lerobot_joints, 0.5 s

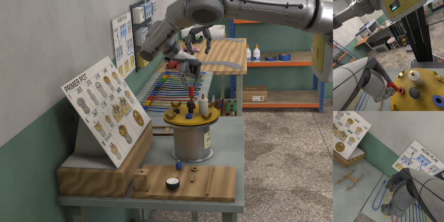R joints 71 95 -71 114 -105 52 -136, 562 -372 302, 0 0 -100, 100 1 0, 44, tips 14 20 134, 26 81 135, 7 81 136, -11 44 71. L joints 100 34 -115 76 -21 65 70, 560 -17 246, 0 0 -100, 76 65 0, 6, tips 16 -34 134, 17 -65 135, 7 -48 68, -11 -47 60. Torso joints 811. Base. Camera 365 1463 687, 18 -92 -34, -98 -17 -6
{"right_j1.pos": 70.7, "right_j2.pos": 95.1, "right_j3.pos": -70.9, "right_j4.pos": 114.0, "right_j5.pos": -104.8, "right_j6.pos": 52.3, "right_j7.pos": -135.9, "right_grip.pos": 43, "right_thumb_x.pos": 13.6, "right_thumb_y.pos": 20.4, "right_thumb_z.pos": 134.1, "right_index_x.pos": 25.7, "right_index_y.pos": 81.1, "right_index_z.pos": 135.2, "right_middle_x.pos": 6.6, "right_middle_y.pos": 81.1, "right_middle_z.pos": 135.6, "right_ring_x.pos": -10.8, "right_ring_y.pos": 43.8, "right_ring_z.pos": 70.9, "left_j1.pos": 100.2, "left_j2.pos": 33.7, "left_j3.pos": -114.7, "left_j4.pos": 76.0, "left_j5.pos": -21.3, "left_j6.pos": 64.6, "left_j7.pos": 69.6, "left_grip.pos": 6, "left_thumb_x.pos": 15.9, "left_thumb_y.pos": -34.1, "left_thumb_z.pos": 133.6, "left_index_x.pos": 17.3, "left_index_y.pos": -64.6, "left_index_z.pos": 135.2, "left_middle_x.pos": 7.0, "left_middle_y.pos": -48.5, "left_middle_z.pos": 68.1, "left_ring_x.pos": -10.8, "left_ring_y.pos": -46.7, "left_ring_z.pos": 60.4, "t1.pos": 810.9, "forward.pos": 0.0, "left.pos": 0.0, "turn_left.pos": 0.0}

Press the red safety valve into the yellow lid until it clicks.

{"right_j1.pos": 70.7, "right_j2.pos": 95.1, "right_j3.pos": -70.9, "right_j4.pos": 114.0, "right_j5.pos": -104.8, "right_j6.pos": 52.3, "right_j7.pos": -135.9, "right_grip.pos": 43, "right_thumb_x.pos": 13.8, "right_thumb_y.pos": 20.6, "right_thumb_z.pos": 134.1, "right_index_x.pos": 25.6, "right_index_y.pos": 81.4, "right_index_z.pos": 135.1, "right_middle_x.pos": 6.6, "right_middle_y.pos": 81.2, "right_middle_z.pos": 135.6, "right_ring_x.pos": -10.8, "right_ring_y.pos": 43.7, "right_ring_z.pos": 70.6, "left_j1.pos": 99.0, "left_j2.pos": 34.1, "left_j3.pos": -114.5, "left_j4.pos": 75.8, "left_j5.pos": -20.9, "left_j6.pos": 65.2, "left_j7.pos": 68.8, "left_grip.pos": 0, "left_thumb_x.pos": 20.9, "left_thumb_y.pos": -67.1, "left_thumb_z.pos": 119.6, "left_index_x.pos": 23.5, "left_index_y.pos": -32.6, "left_index_z.pos": 119.1, "left_middle_x.pos": 6.9, "left_middle_y.pos": -48.0, "left_middle_z.pos": 68.4, "left_ring_x.pos": -10.8, "left_ring_y.pos": -46.1, "left_ring_z.pos": 60.5, "t1.pos": 810.9, "forward.pos": 0.1, "left.pos": 0.0, "turn_left.pos": 0.0}
